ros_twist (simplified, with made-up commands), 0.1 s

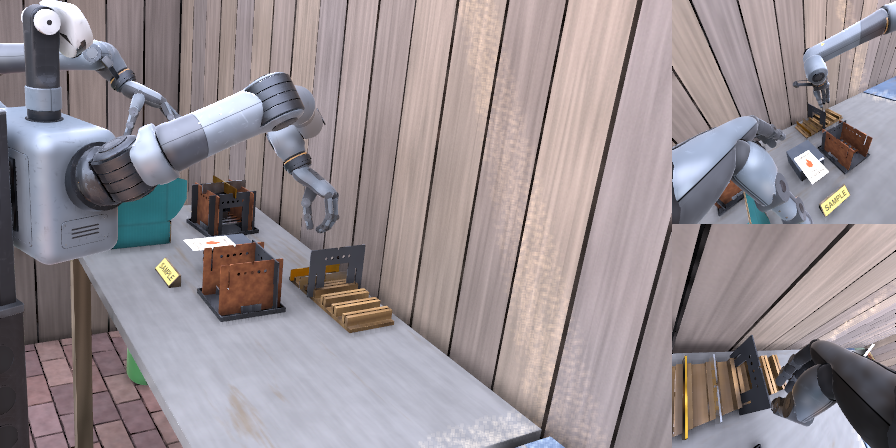R 571 -264 187, -14 -6 -99, 35 -94 1, 16, tips 16 30 124, 25 63 125, 6 62 124, -14 63 121. L 418 164 331, -21 -41 -89, -86 51 -4, 96, tips 17 13 122, 29 -106 123, 6 -107 125, -18 -107 121. Camera -645 -1295 751, 74 59 -33, 65 -75 10

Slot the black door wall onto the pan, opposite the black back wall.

right_twist: {linear: {x: 0.067, y: -0.041, z: -0.005}, angular: {x: -0.08, y: 0.13, z: -0.66}}
right_gripper: {position: 0.016}
right_thumb: {thumb_x: 0.000, thumb_y: 0.000, thumb_z: 0.000}
right_index: {index_x: 0.000, index_y: 0.000, index_z: 0.000}
right_middle: {middle_x: 0.000, middle_y: 0.000, middle_z: 0.000}
right_ring: {ring_x: 0.000, ring_y: 0.000, ring_z: 0.000}
left_twist: {linear: {x: 0.000, y: 0.000, z: 0.000}, angular: {x: 0.00, y: 0.00, z: 0.00}}
left_gripper: {position: 0.096}
left_thumb: {thumb_x: 0.000, thumb_y: 0.000, thumb_z: 0.000}
left_index: {index_x: 0.000, index_y: 0.000, index_z: 0.000}
left_middle: {middle_x: 0.000, middle_y: 0.000, middle_z: 0.000}
left_ring: {ring_x: 0.000, ring_y: 0.000, ring_z: 0.000}
